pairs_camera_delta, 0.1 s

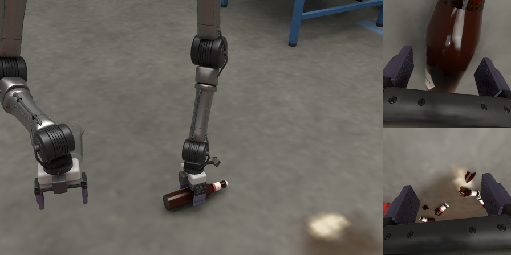R -322 178 1159, -4 83 55, 97 -10 22, 94. L 1 227 1597, -6 87 50, 46 47 -76, 94. Base. Camera 1109, 4 -83 -55

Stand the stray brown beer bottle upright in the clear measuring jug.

R: position x=+0 y=+0 z=+0 | L: position x=+0 y=+12 z=+9 rotation rx=+0.1 ry=-0.1 rz=-0.1 grip=-22 | base forward=+0 left=+0 turn_left=+0.0
